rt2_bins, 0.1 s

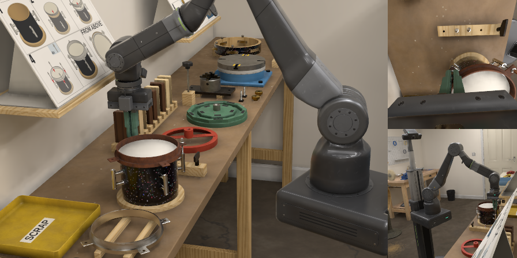R 579 198 994, 0 0 -100, -90 -43 0, 4. Base. Camera -594 1350 1618, 60 -72 -36, -78 -63 -3

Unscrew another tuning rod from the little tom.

0 128 128 128 128 128 167 255 128 128 128
